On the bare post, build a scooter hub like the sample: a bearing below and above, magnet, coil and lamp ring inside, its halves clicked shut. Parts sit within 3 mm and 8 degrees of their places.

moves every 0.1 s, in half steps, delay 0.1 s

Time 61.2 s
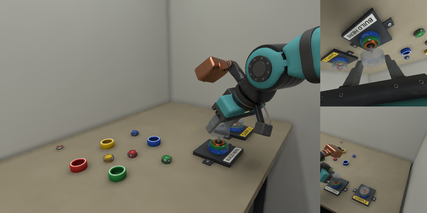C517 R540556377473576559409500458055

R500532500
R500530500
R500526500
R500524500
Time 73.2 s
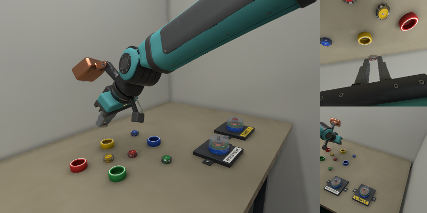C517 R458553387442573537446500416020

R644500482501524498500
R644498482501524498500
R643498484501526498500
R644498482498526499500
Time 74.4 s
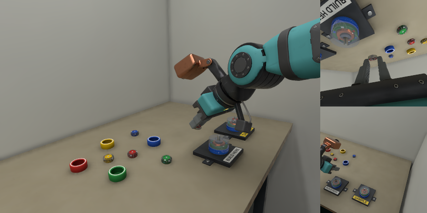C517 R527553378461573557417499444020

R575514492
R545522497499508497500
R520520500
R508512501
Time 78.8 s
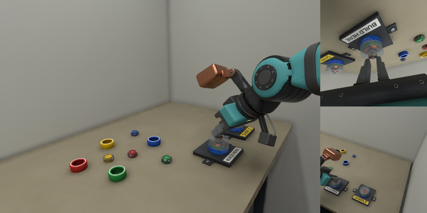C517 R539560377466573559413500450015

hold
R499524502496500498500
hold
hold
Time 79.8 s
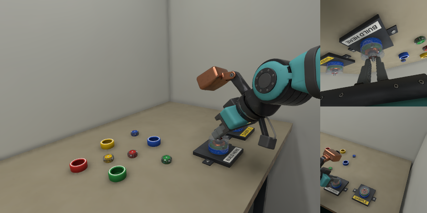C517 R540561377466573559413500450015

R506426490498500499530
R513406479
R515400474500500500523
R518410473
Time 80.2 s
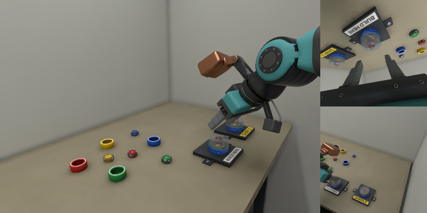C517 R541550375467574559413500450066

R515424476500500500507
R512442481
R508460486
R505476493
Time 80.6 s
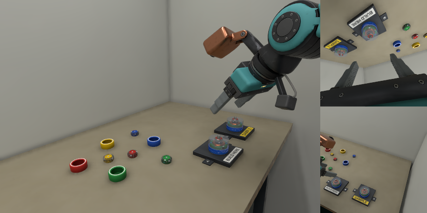C517 R543538371467574559413500450080

hold
R502496501
hold
hold
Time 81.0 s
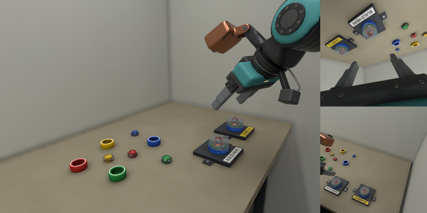C517 R543536371467574559413500450080

hold
hold
hold
hold
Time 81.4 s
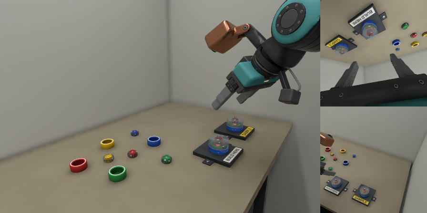C517 R543536371467574559413500450080

hold
hold
hold
hold
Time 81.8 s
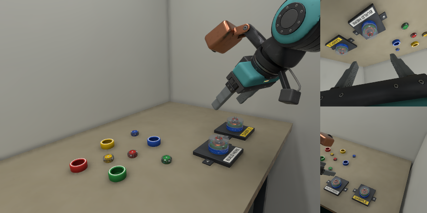C517 R543536371467574559413500450080

done
